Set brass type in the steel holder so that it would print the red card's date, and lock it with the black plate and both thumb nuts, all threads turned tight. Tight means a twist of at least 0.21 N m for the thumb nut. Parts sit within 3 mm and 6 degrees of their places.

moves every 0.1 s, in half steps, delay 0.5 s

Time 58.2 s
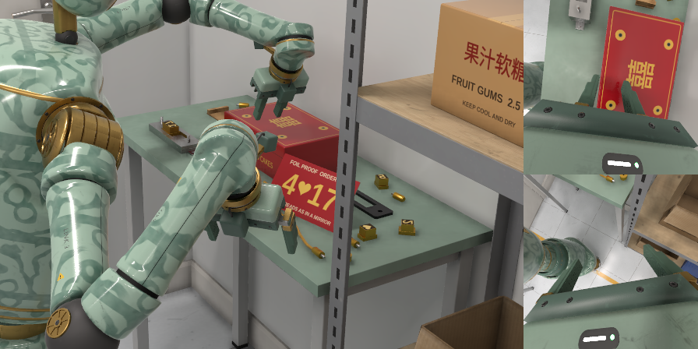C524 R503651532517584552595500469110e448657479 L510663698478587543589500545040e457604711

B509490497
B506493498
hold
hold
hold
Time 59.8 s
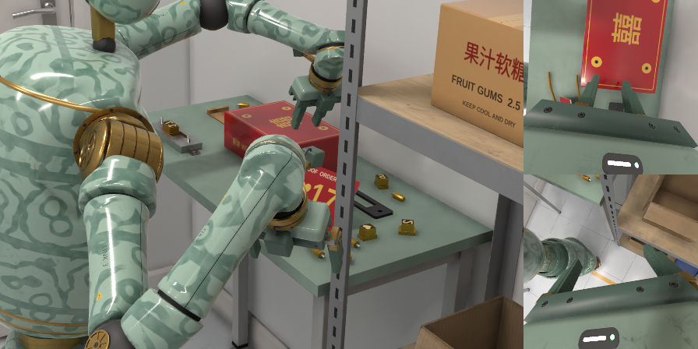C524 R517651520518584551594500467110e462657468 L528663686479587544590500543040e478604699

L542494400483498490500
L541502398484498492500
L541508398484498492500
L540518400483498490500
L539530404483498488500
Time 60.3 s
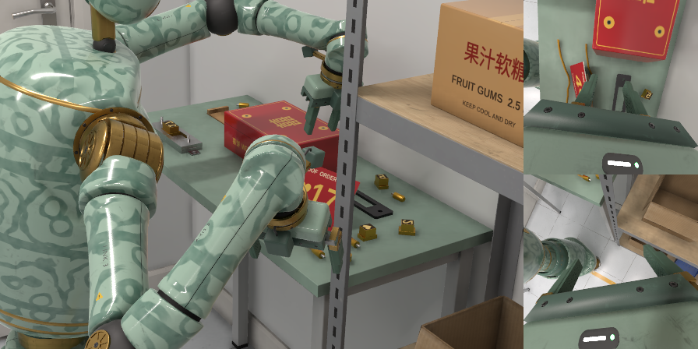C524 R517651520518584551594500467110e462657468 L534659667484593532590500544046e484604690

L536548411483500490500
L533564422486500491500
L526576436488498493500
L519580450490498492500
L512564472492500494500
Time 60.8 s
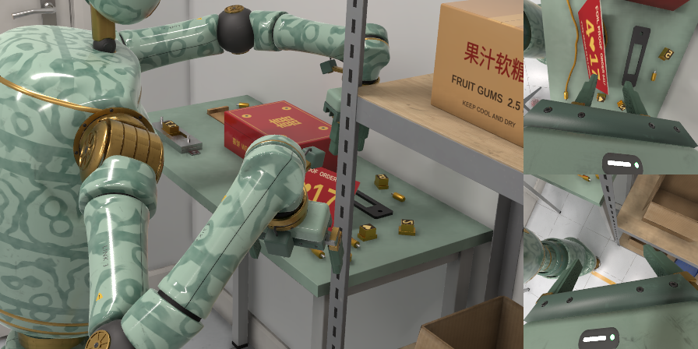C524 R517652520518584551594500467110e462657468 L546659638492599515589501546046e492610672

L505544488
L501522498
L500508500500500498500
hold
L499498502
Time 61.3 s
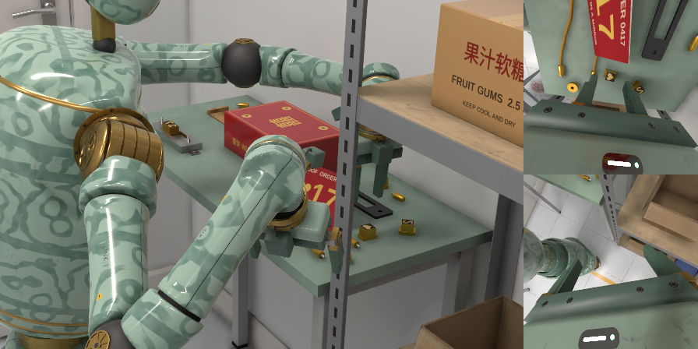C524 R517652520518584551594500467110e462657468 L553676618498600502588501547046e495623659

hold
hold
L502508500
L502518500500502500500
L502530500
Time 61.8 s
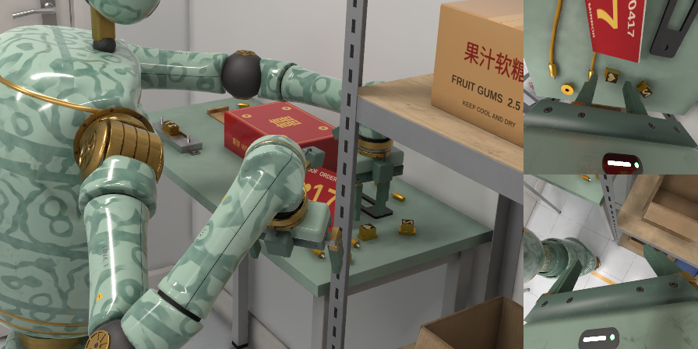C524 R517651520518584551594500467110e462657468 L554682616500600500589500546046e495627658

L502534500500502500500
L500532500
L498524500
L498512500
hold
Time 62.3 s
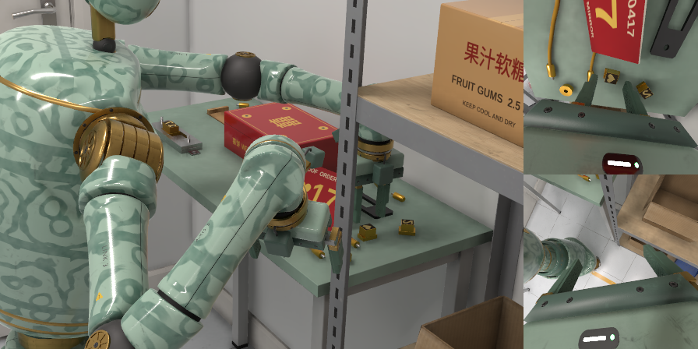C524 R517651520518584551594500467110e462657468 L555684616500600500589500546046e495628658

hold
L500500500500500500460
L500500500500500500460
L500498498500500500460
L498498499500500500477
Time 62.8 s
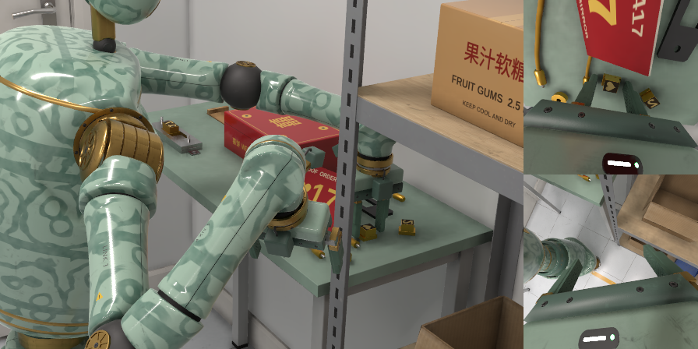C524 R517651520518584551594500467110e462657468 L555691616500600500589500545046e494632657

L498498500
hold
hold
hold
L500486500
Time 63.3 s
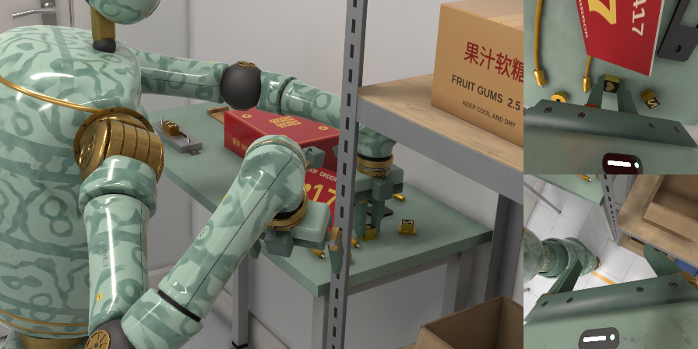C524 R517652520518584551594500467110e462657468 L555691616500600500589500545023e494632656

L500472500500502500500
L500460500500508500500
L500452500500516500500
L500438498498526500500
L500426500498536499500
L497424503500540498500
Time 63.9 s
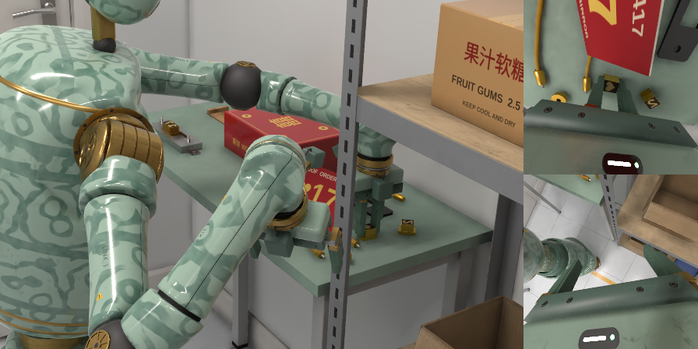C524 R517652520518584551594500467110e462657468 L555690616500600500589500545023e494632657

L494428508500540500500
L483438516499538502500
L474448529498540500500e493474549
L463460542500540500500
L455468554500540500500
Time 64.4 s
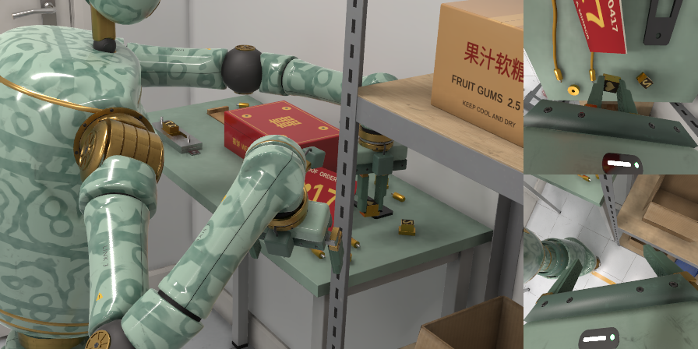C524 R517652520518584551594500467110e462657468 L555678616500600500595500531023e495623658

L445476563498538500500
L437484571499538502500
L429492581500540502500
L426496586500540502500
L424500586499540502500
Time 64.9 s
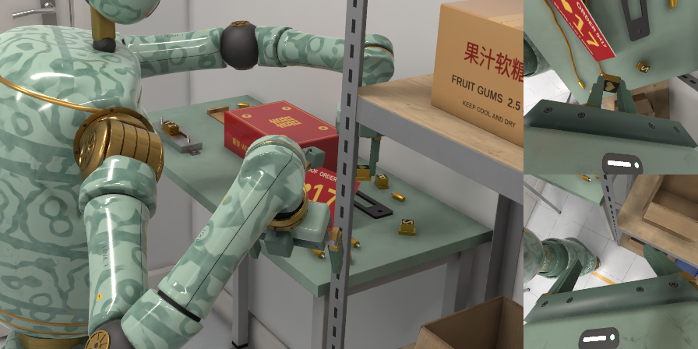C524 R517652520518584551594500467110e462657468 L551662621500600500600500495023e493614668

L427500583499538502500
L429500581500538500500
L430498578500540500500
L432498576499540502500
L436500575499540502500
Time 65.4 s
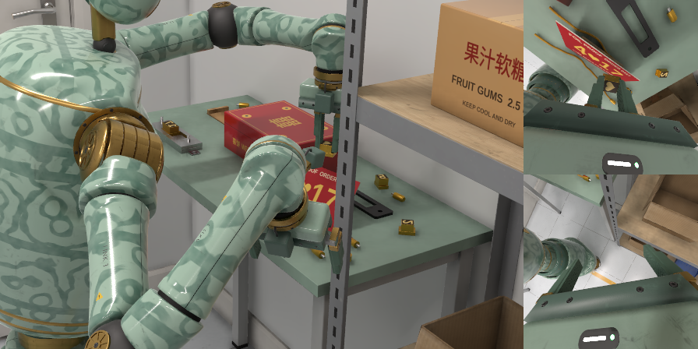C524 R517652520518584551594500467110e462657468 L536658639501600500591499459023e482611694

L439500572500540500500
L439500570500540500500
L439498570500540500500
L439498570500538500500
L437500571500538500500
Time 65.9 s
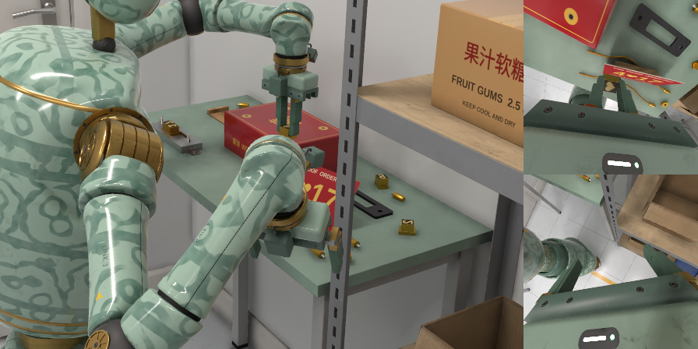C524 R517651520518584551594500467110e462657468 L516658663500600500568499427023e463610714

L435500573500540500500
L436500575500540500500
L434500577498540500500
L431500580498540500500
L427500583500540500500
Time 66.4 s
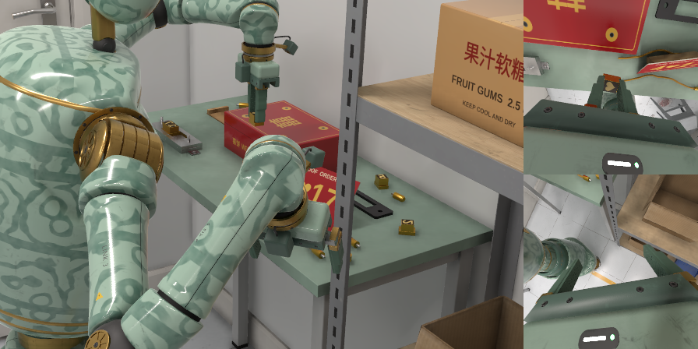C524 R517651520518584551594500467110e462657468 L500658682501600500537500407023e442610726

L425500584500540500500
L424500586500540500500
L427504583500538500500
L433508580502538500500
L439514572502538500500
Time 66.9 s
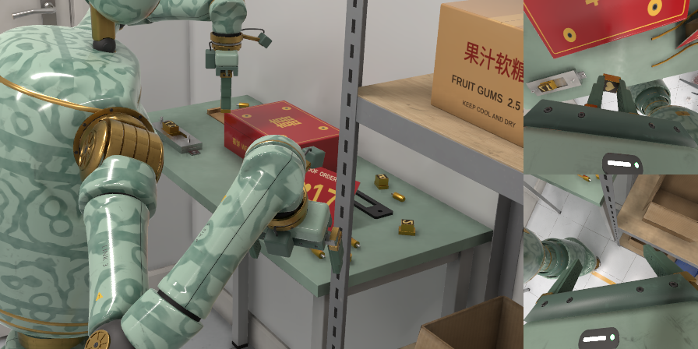C524 R517651520518584551594500467110e462657468 L483658702501600499501499400023e416614731

L445518563500540500500e454524480
L456526550500540500500e466522486
L468536538502540500500
L481546523502540500500
L490552509500538500500
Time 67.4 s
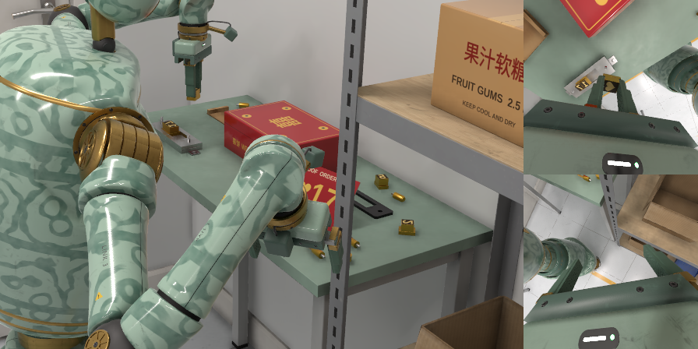C524 R517651520518584551594500467110e462657468 L467659722501600499469499405023e394623728

L495556503500538500500
L498554500500538500500
L498540500500530500500
L500526500500522498500
L500512498500512498500
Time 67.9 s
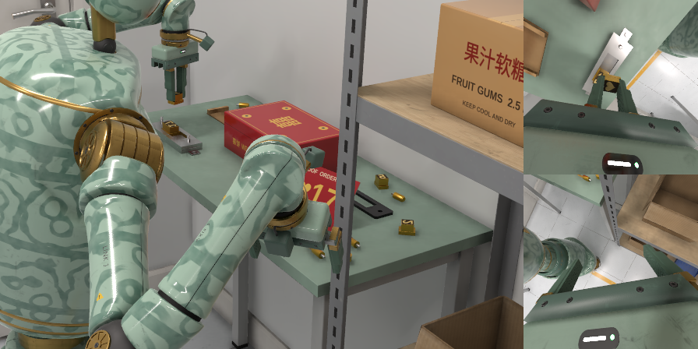C524 R517651520518584551594500467110e462657468 L455667736500600500434500425023e385628724

hold
L498498500
hold
L500498500
hold
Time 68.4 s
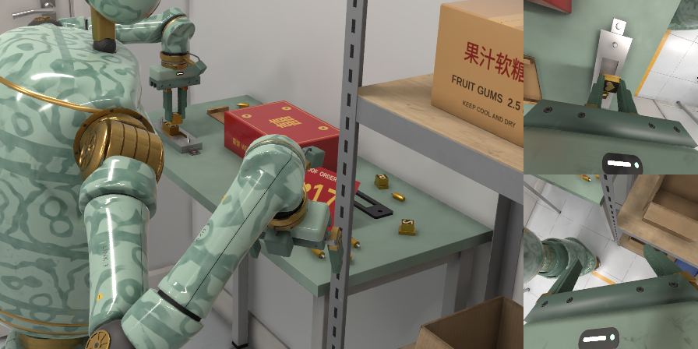C524 R517651520518584551594500467110e462657468 L455679736500600499415499448023e383628723

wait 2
L503502503503500497500
L504508507505498495500
L504514507505498495500e495512495
L503520505503498495500
L503520503
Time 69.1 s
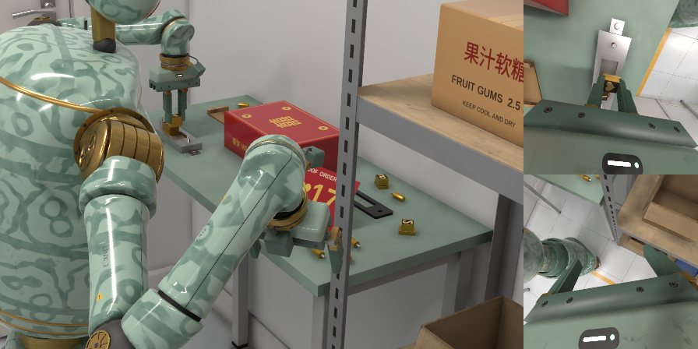C524 R517651520518584551594500467110e462657468 L455680736500600499414500450023e383628723

L500518500
L498516500
L498512500
L498506499
L496502499500500502500
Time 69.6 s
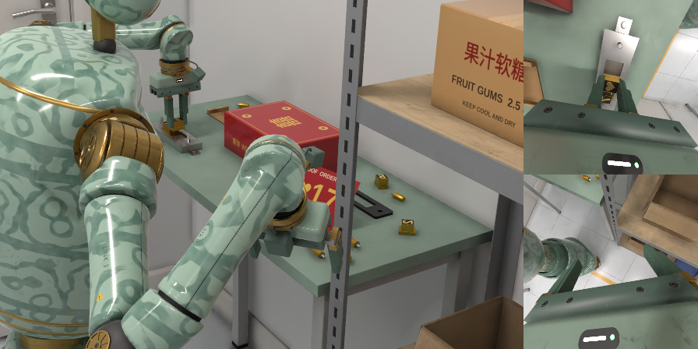C524 R517651520518584551594500467110e462657468 L456683738504600502414504449023e382630722

L496502501497500505500
L499504502496500507500
L499508502
L500508502499500502500
L500504500
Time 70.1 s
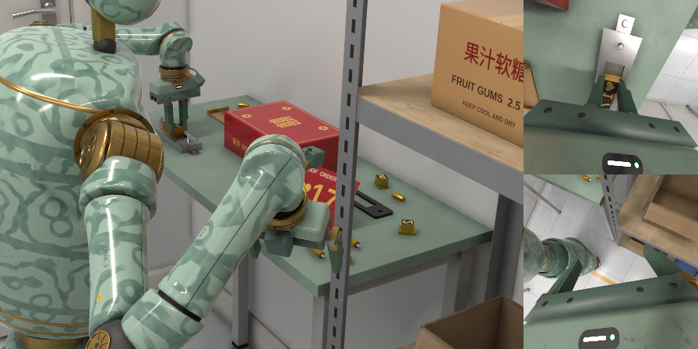C524 R517651520518584551594500467110e462657468 L456687738504600502414505449023e382630722

hold
hold
L498502500500500500517
hold
L500502500
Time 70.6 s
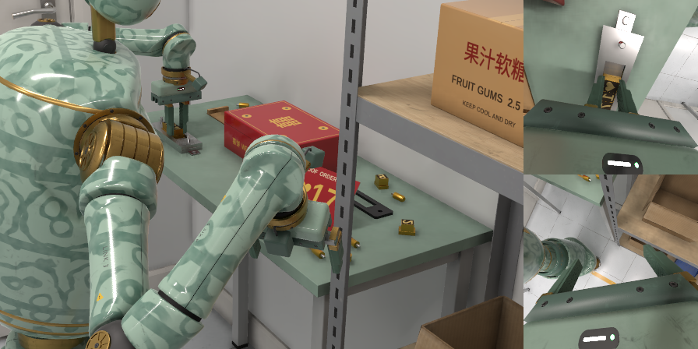C524 R517651520518584551594500467110e462657468 L456689738500600500414500448023e384629723

hold
L500492500
L500480500
L502468501498496500506
L505464505498492499500
L513464513495484497500
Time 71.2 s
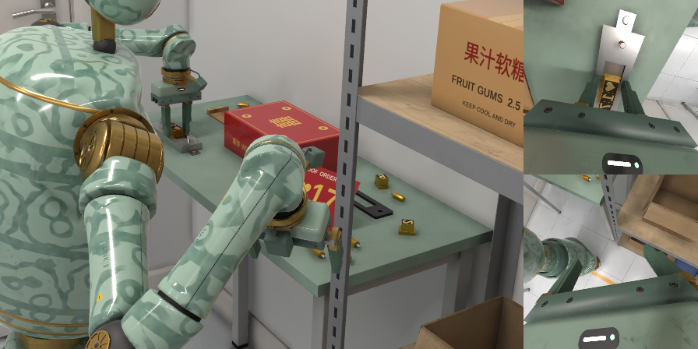C524 R517651520518584551594500467110e462657468 L456689738500600500414500448040e384629723

L522464522493472496500
L527466526492464494500
L529472526492464492500
L529476526494464491500
L527480528494464491500
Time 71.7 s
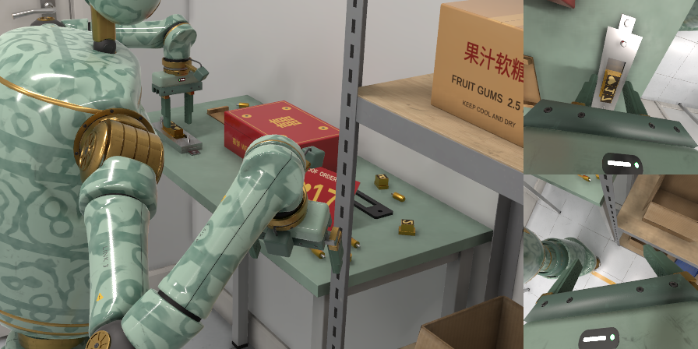C524 R517651520518584551594500467110e462657468 L456682739501600499417500445046e384629724

L528484530493464489500
L530486530495464489500
L530488530495464489500
L532492531497464488500
L531494534497464488500
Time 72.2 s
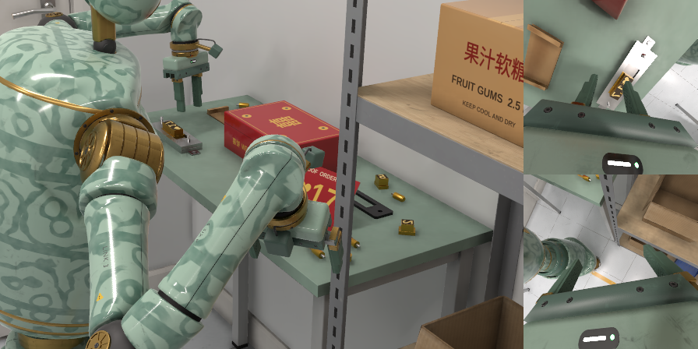C524 R517651520518584551594500467110e462657468 L463675745508599493435500424046e390626726

L533496533498464490500
L533496535500462490500
L536498537501462487500
L536498539501464487500
L536500539501464487500
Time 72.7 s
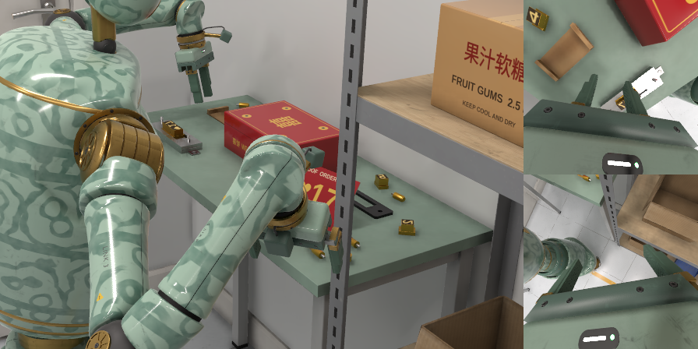C524 R517651520518584551594500467110e462657468 L472672754521597492467500406046e394625727

L536500539503464487500
L536500537504464489500
L533500535504464489500
L533502533505462488500e517490504
L530502532505462488500e515490505
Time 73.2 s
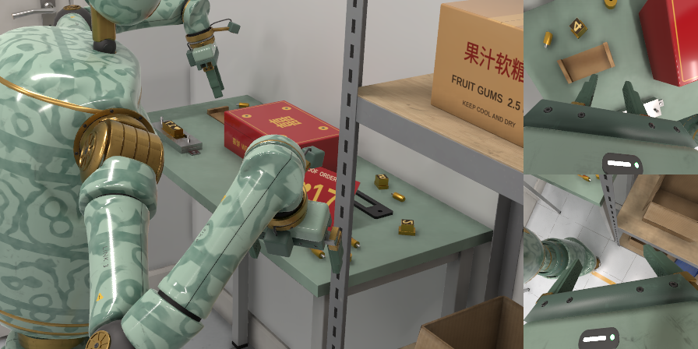C524 R517651520518584551594500467110e462657468 L482671763533594500500500400046e399623729

L528502530507464488500e517492504
L528504532508464490500e519494504
L530504532508464490500e526494504
L530504532508464490500e530492503
L530504532508464490500
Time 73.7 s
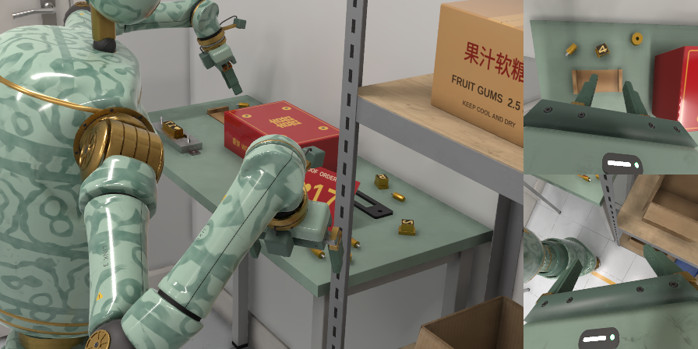C524 R517651520518584551594500467110e462657468 L491672773541590514533500406046e404621730

L528510530510462491500
L525522529511462493500
L520528522509470494500
L511528512507480494500
L503520503505488497500
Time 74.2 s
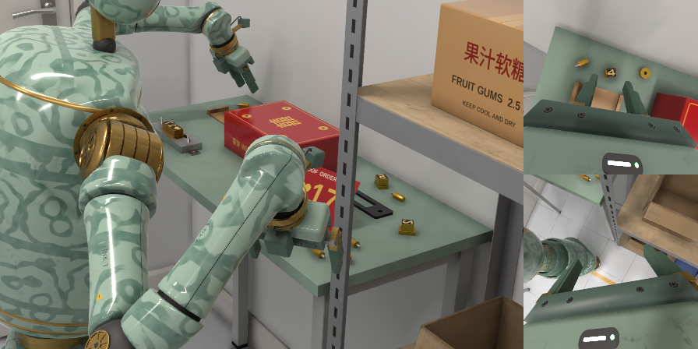C524 R517651520518584551594500467110e462657468 L500673781542585533562500422046e411619731

hold
hold
hold
L501508496500502500500
L502518493498504500500
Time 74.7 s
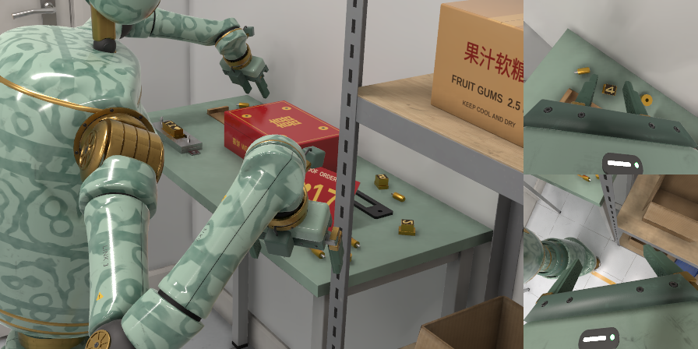C524 R517651520518584551594500467110e462657468 L505679786536580548580500440046e420619731

L504530493498506500500
L503538495500506500500
L501536498
L500526498
L500512498
L498504500
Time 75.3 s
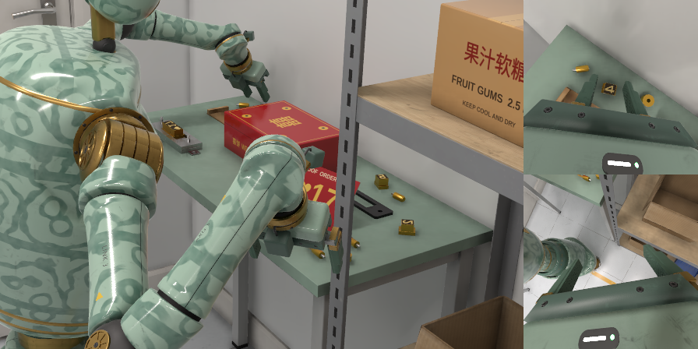C524 R517651520518584551594500467110e462657468 L506682785536580548580500440046e421619731

hold
L498498500500500500460
L500498500500500500460
L500498500500500500460
L500500498500500500490
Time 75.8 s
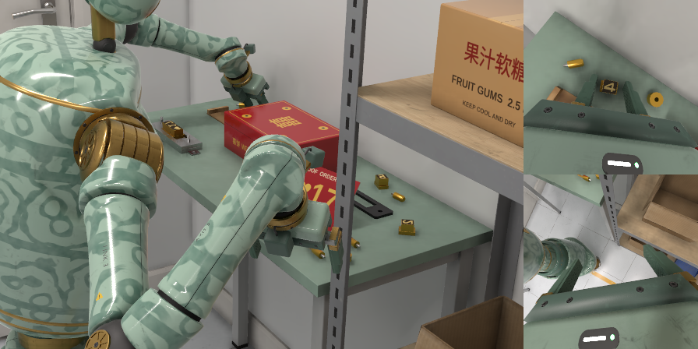C524 R517651520518584551594500467110e462657468 L506690785537580547579500438046e423622731

L498500499500500500490
L498500500500500500490
hold
hold
hold
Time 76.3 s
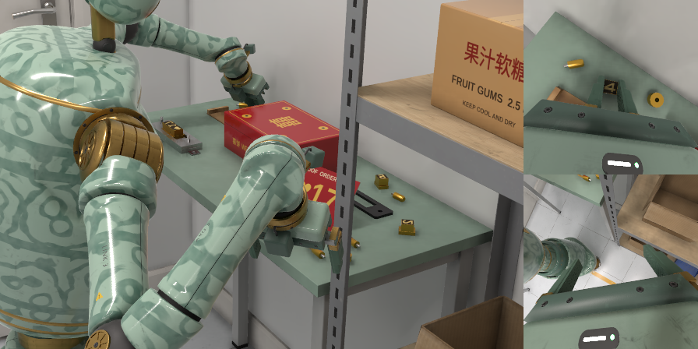C524 R517651520518584551594500467110e462657468 L506690785537580547579500438023e423622731

hold
L500488500
L500478498
L496470493500508500500
L488468484500516500500
L482468476500526498500
L476470469500534498500
L476472467498538499500
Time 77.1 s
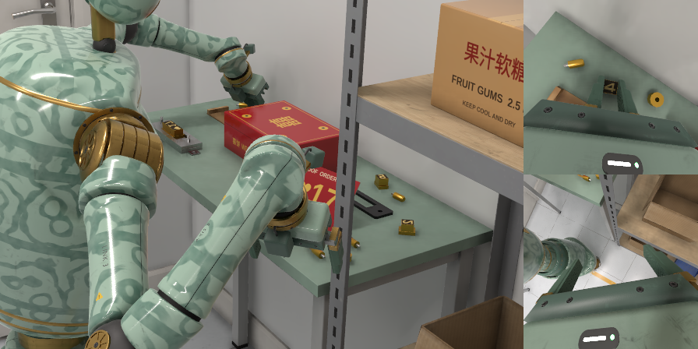C524 R517651520518584551594500467110e462657468 L506690785537580547579500438023e422622731

L473476465498538500500
L473480463498538500500
L473484463500540498500
L471488464500540498500
L471490464498538500500
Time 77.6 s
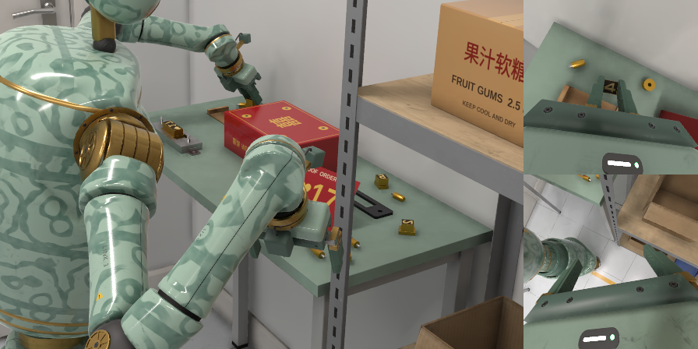C524 R517651520518584551594500467110e462657468 L503682781544579542569500428023e412621731

L470492462498538500500
L468492460498538499500e466518486
L465494457498538499500
L465496455498538500500
L465498455500538500500
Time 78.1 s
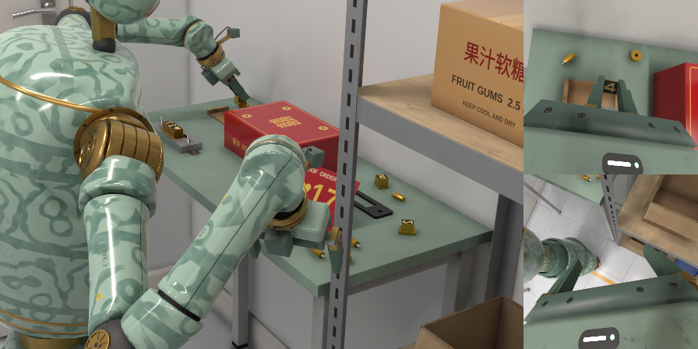C524 R517651520518584551594500467110e462657468 L495676771557579523537500407023e398624729

L464498453500538500500
L462498454498538500500
L465500455498538500500
L467500458498538499500e486510491
L467500458498538499500e488512493
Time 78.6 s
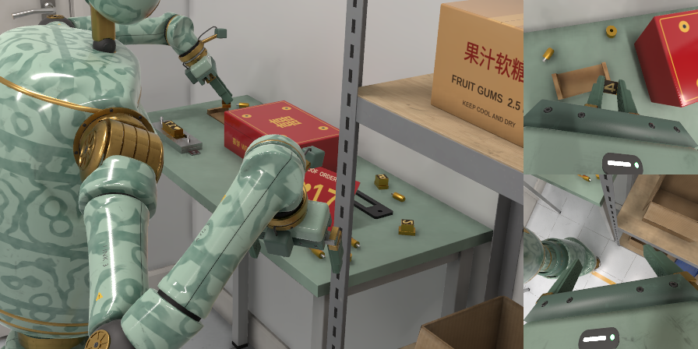C524 R517651520518584551594500467110e462657468 L486675761560580502504500400023e388628725

L468500460500538500500
L468500462500538500500
L470500462500540500500
L471500464498538500500
L468500462498538500500
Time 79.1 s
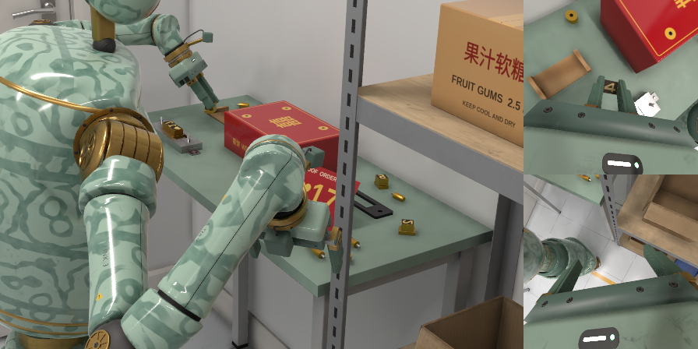C524 R517651520518584551594500467110e462657468 L477675749558580482470500405023e382630722

L468498462500538500500
L470502462500538500500
L474506467500536500500
L480512478498530500500
L489514488498520500500e512500505
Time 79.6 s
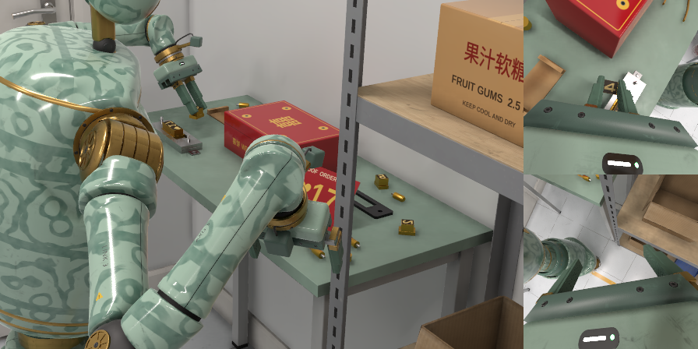C524 R517651520518584551594500467110e462657468 L469675740549580465441501419023e380630721

L497510495500510500500e508506500
hold
hold
hold
hold
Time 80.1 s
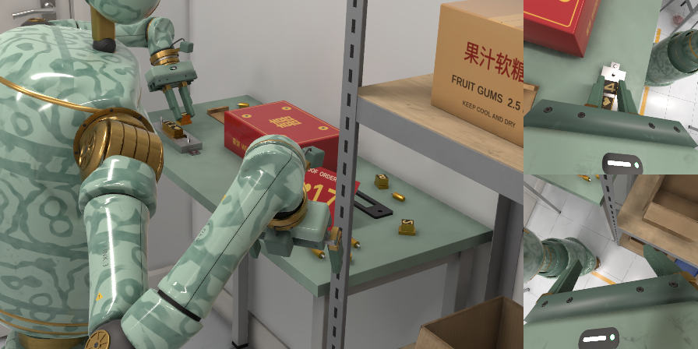C524 R517651520518584551594500467110e462657468 L461677731533580450417500445023e380628721

hold
hold
L496502501501500498500
L495508503503502495500
L495514503504502493500
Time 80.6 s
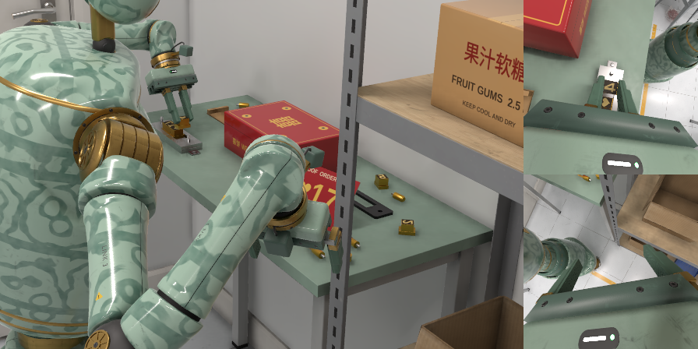C524 R517651520518584551594500467110e462657468 L461678730531580448414500449023e381629722

L494518501
L496520501501500498500
L498520500
L499512502
L499506502
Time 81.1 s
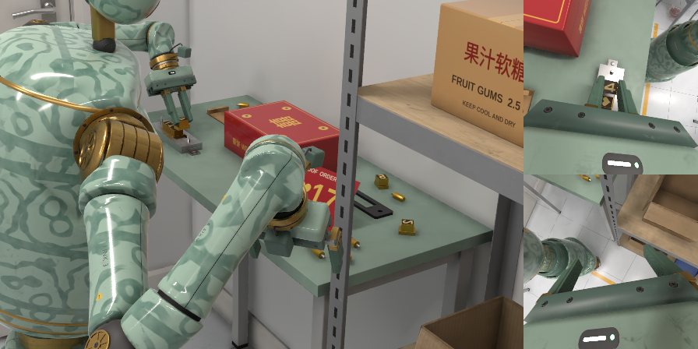C524 R517651520518584551594500467110e462657468 L460680731532580449414503449023e380629721

L499504502
L498506500
L496504499
hold
L498502499497500505500
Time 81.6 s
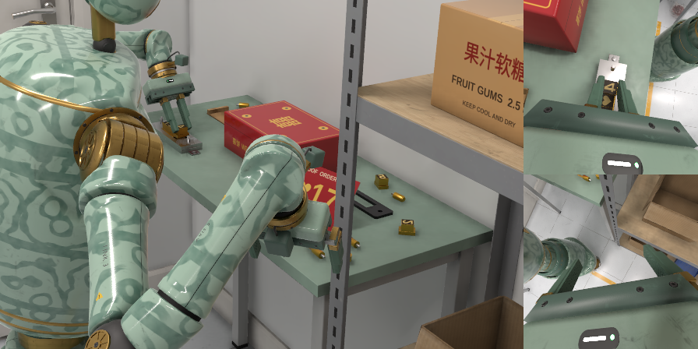C524 R517651520518584551594500467110e462657468 L460684731534579450414505449023e379630721

L500506500496500509500
L500508500496500507500
L500508500
hold
hold
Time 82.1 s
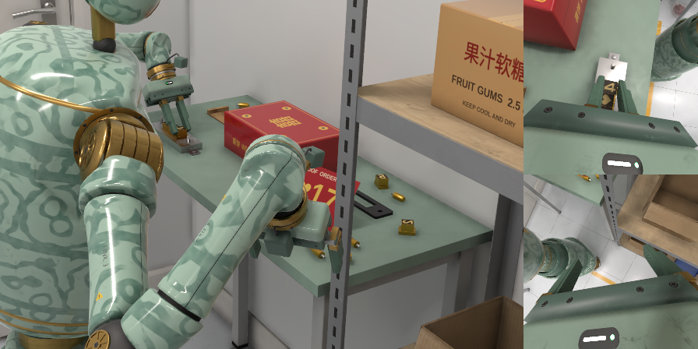C524 R517651520518584551594500467110e462657468 L459686731534579450414505449023e379630721

hold
L498502500500500500517
hold
hold
hold
L500490498
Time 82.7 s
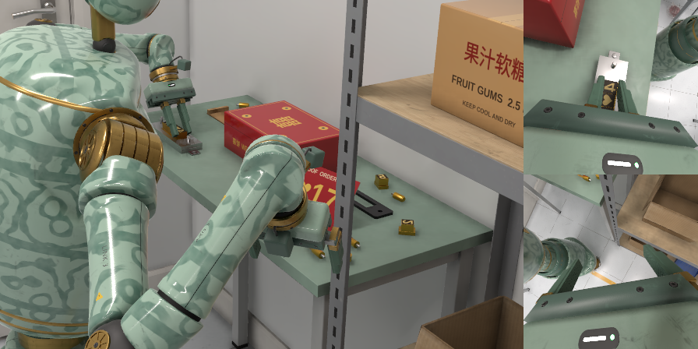C524 R517651520518584551594500467110e462657468 L459687731531580448414500449023e382629722

L500478500
L502454500500500500532
L502426500
L505412495e495498497
L514418488498500499500e502502500
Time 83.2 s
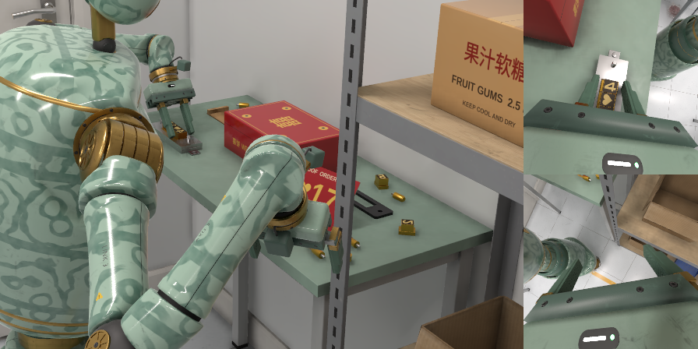C524 R517651520518584551594500467110e462657468 L459687731531580448414500449040e382629722

L533434476
L560452459
L579468444498500500500
L588484438
L587494436
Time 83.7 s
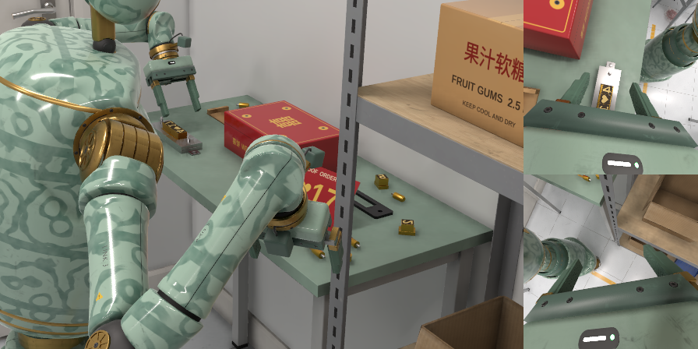C524 R517652520518584551594500467110e462657468 L460671731531580448414500449072e380628722

L589498433
L589500435
L589500435500498498500
L589500435
L591500435e582476509
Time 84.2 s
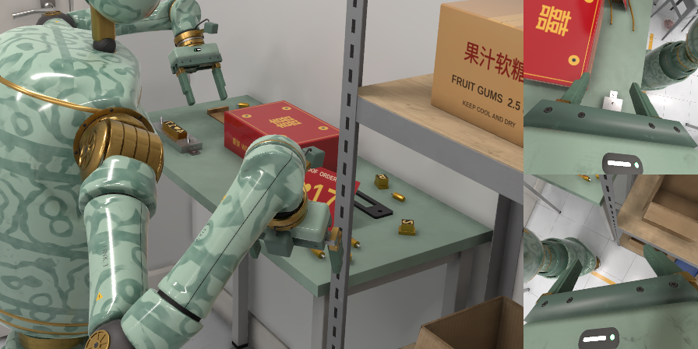C524 R517651520518584551594500467110e462657468 L477662718531579447414500449072e389626726

L589500435e589474503
L589500435e588474497
L589500435500498498500
L589500435
L591500435
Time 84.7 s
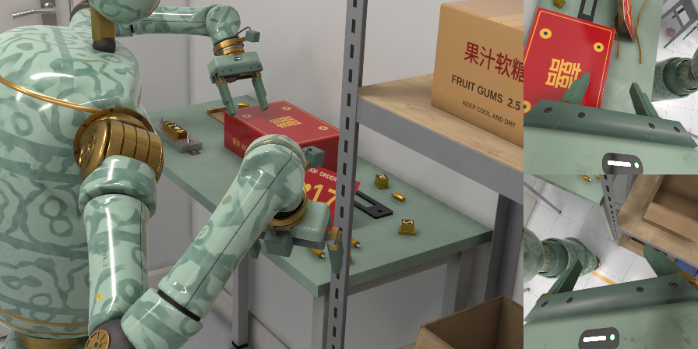C524 R517651520518584551594500467110e462657468 L500662700531579447414500449072e408620730

L591500435499500496500
L589500435
L590502437500498498500
L590506437500498498500
L588512438e588502446
